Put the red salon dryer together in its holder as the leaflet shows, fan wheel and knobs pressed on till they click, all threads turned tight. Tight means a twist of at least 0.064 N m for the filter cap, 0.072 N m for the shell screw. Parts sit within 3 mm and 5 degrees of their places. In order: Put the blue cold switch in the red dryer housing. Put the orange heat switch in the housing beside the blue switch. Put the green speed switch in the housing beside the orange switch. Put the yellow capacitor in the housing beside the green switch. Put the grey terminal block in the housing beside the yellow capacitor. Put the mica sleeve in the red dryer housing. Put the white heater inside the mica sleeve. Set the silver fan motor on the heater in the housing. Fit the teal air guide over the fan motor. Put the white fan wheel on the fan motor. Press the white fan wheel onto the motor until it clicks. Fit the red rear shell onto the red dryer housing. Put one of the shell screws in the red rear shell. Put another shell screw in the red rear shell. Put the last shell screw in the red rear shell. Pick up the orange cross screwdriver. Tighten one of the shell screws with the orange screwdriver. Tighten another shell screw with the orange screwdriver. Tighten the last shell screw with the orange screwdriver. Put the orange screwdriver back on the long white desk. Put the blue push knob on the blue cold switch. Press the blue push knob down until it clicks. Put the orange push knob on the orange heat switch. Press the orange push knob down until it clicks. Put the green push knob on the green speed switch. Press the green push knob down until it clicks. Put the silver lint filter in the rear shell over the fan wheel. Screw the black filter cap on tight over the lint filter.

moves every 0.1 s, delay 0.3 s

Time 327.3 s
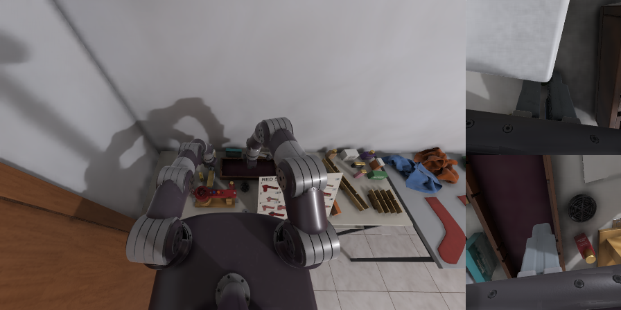C556 R525709368500600500498500400000e533592333 L463740385500600501593500463014e459630339 E500556

L500461499
L501454498500501500500
L502452495499502500500
L505461488499507500500
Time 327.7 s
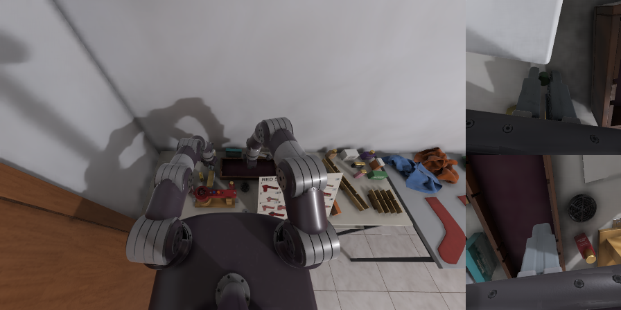C557 R525709368500600500498500400000e533592333 L463731385500600502593501464014e459617340 E500556

L508474479499513500500
L513482469499519500500
L518486459499525501500
L521488451499530501500
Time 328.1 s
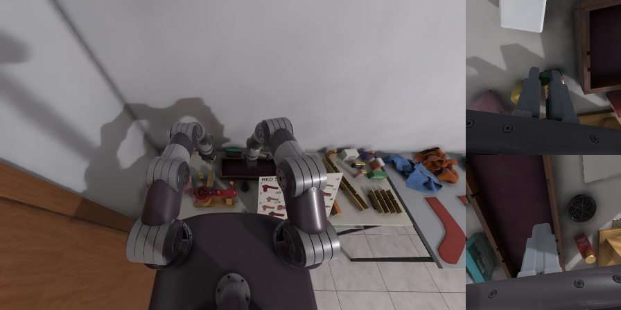C556 R525709368500600500498500400000e533592333 L465714381500600502590501456014e460598339 E500556

L522487447498533500500
L523487446498534499500
L523487446499534499500
L521488450499531500500
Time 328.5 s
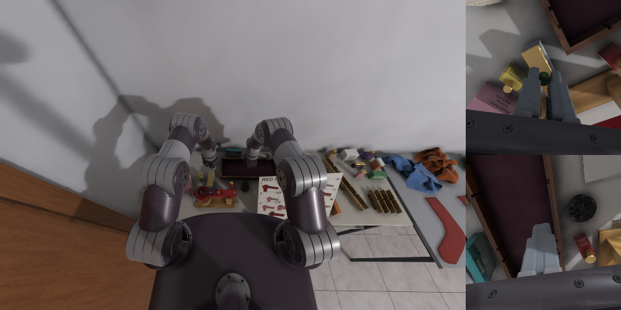C556 R525709368500600500498500400000e533592333 L472708363499600502566502425014e468586333 E500556

L518490456498527500500
L515492464498523500500
L511493472499518500500
L508495480499512500500
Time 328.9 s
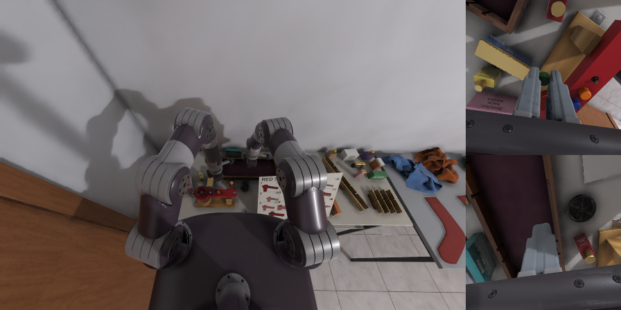C556 R525709368500600500498500400000e533592333 L482702341500600501523501403014e477577325 E500556

L505497488500507500500
hold
hold
L500499500
